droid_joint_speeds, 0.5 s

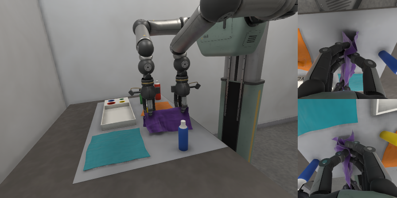R joints 92 11 -116 89 -64 3 -83, 511 -39 102, -1 0 -100, -32 -95 0, 0, tips 0 -5 142, 23 3 144, 0 12 147, -23 4 145. L joints 88 11 -112 116 -70 -12 85, 355 18 101, 0 0 -100, 33 95 0, 0, tips 0 6 143, 23 -3 144, 0 -12 147, -23 -4 145. Torso joints 761. Base. Camera 787 593 394, -38 -87 -30, -90 42 -8

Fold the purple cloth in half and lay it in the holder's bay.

[0.22, 0.07, 0.14, 0.16, -0.17, 0.15, 0.07, 1.00, 0.000, 0.000, 0.000, 0.000, 0.000, 0.000, 0.000, -0.002, -0.001, 0.000, 0.000, 0.000, 0.40, -0.01, 0.04, 0.19, 0.06, 0.35, 0.18, 1.00, 0.000, 0.000, 0.000, 0.000, 0.000, 0.000, 0.000, 0.000, 0.000, 0.000, 0.000, 0.000, 0.002, 0.000, 0.000, 0.000]
